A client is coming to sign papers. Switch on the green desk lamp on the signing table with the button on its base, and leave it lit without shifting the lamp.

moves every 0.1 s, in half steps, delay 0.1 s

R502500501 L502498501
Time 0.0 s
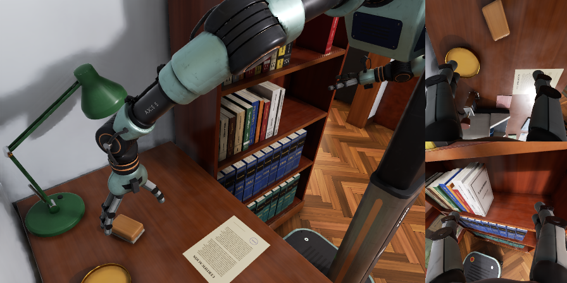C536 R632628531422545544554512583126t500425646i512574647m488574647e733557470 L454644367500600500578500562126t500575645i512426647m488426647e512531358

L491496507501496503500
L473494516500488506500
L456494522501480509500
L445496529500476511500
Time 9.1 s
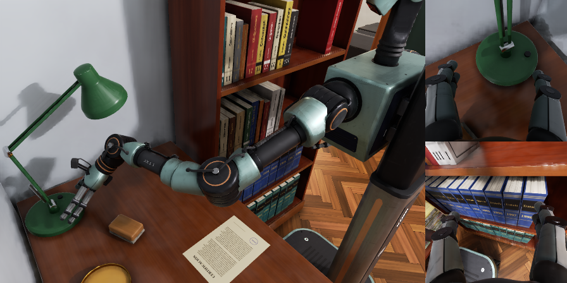C536 R631702531423545544554512583126t500425646i512574647m488574647e733632470 L399668401432570477479512597126t500575645i512426647m488426647e508624374

L503494514
L502496505499498502500
hold
L502498501
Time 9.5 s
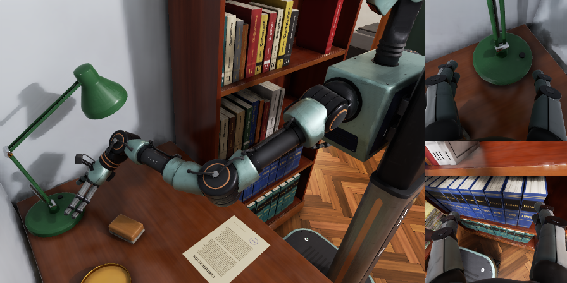C536 R632702531423545544554512583126t500425646i512574647m488574647e733632470 L399668403431568475477512597126t500575645i512426647m488426647e508626376

hold
L499498497
L484500492500502500500
L468500484501504498500
L456500480499504497500
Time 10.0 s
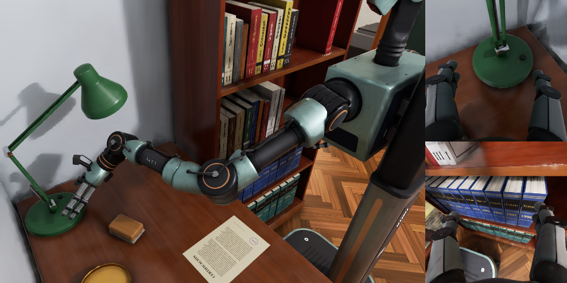C536 R632702531423545544554512583126t500425646i512574647m488574647e733632470 L395668401431569476478512597126t500575645i512426647m488426647e507627379

L451502478499506497500
L452504479501508498500
L460504481501506498500
L471506485501506498500
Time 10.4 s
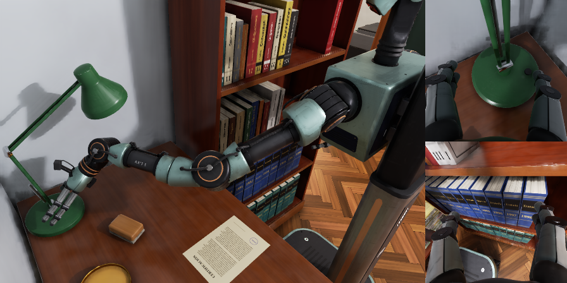C536 R631702531423545544554512583126t500425646i512574647m488574647e733632470 L385670397432571480483512598126t500575645i512426647m488426647e502626391

L480508491499506497500
L491512495498504499500
L500518500500502500500
L503516499
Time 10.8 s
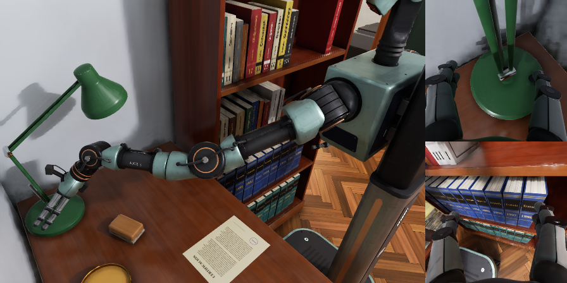C536 R631702531423545544554512583126t500425646i512574647m488574647e733632470 L382673396433572482487513598126t500575645i512426647m488426647e500625396

L503514499
L503512499
L502508501
hold
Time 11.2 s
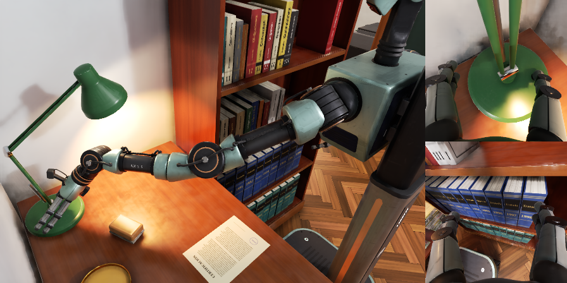C536 R632702531422545544554512583126t500425646i512574647m488574647e733632470 L382676395432571482486512598126t500575645i512426647m488426647e500625397

hold
L502498501
L504486499
L515470501498498499500
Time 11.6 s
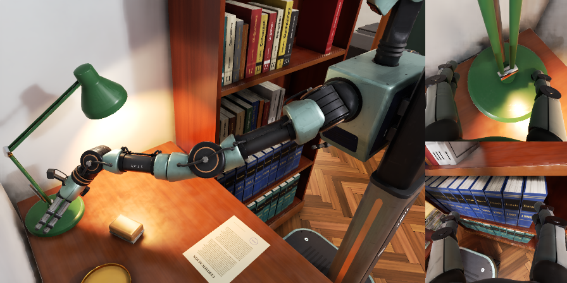C536 R632702531423545544554512583126t500425646i512574647m488574647e733632470 L382675396432572482487512598126t500575645i512426647m488426647e500625396

L530456506
L547460511499500502500
L562472516501500503500
L567480520501500503500
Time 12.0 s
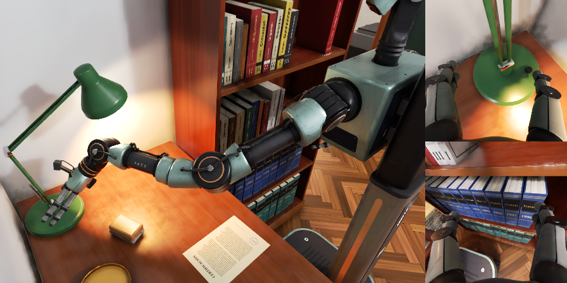C536 R632702531423545544554512583126t500425646i512574647m488574647e733632470 L391668398432571481485512598126t500575645i512426647m488426647e505625380

L574488535494502504500
L580496550487502506500
L581498563491500501500
L580496572498500495500
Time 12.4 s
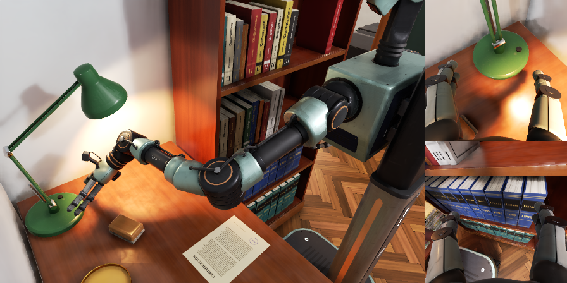C536 R632702531423545544554512583126t500425646i512574647m488574647e733632470 L408667408429567478486517597126t500575645i512426647m488426647e509620369

L579494571501500492500
L582492572503498491500
L582488568504498489500
L582486566507500488500
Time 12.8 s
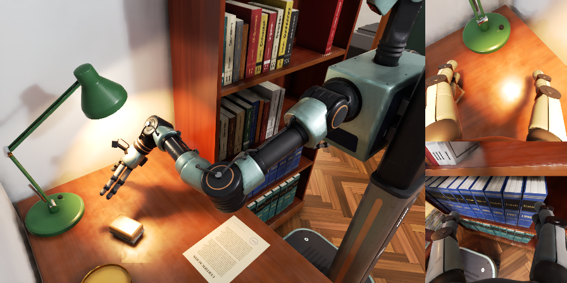C536 R632702531423545544554512583126t500425646i512574647m488574647e733632470 L426666423434572478486517598126t500575645i512426647m488426647e510625371

L579486558506502489500
L573486550503502491500
L557488538
L542492526503500497500
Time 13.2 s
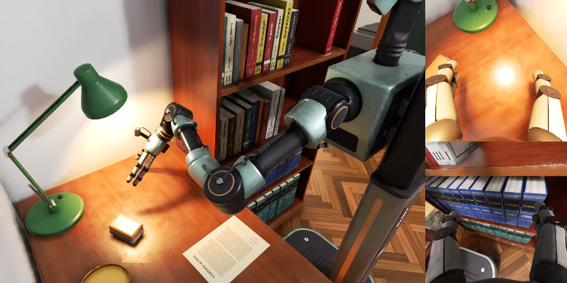C536 R632702531423545544554512583126t500425646i512574647m488574647e733632470 L442663434438576481488515598126t500575645i512426647m488426647e512632375

L525496513
hold
hold
hold
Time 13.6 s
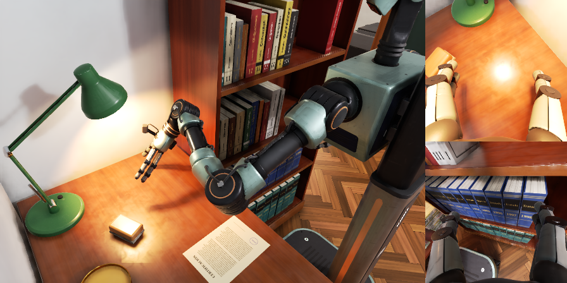C536 R632702531423545544554512583126t500425646i512574647m488574647e733632470 L445663436439577482488514598126t500575645i512426647m488426647e512633375

hold
hold
hold
hold
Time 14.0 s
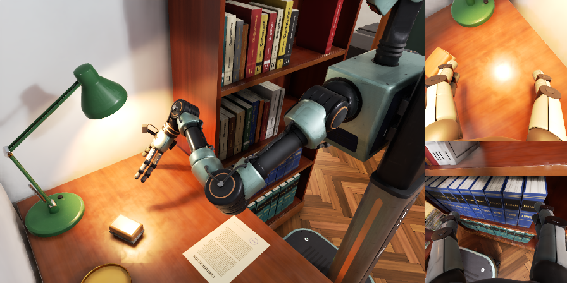C536 R632702531423545544554512583126t500425646i512574647m488574647e733632470 L445663436439577482489514598126t500575645i512426647m488426647e512633375

hold
hold
hold
hold
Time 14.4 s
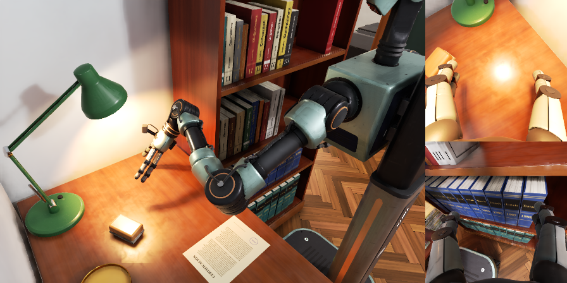C536 R632702531423545544554512583126t500425646i512574647m488574647e733632470 L445663436439577482489514598126t500575645i512426647m488426647e512633375

done
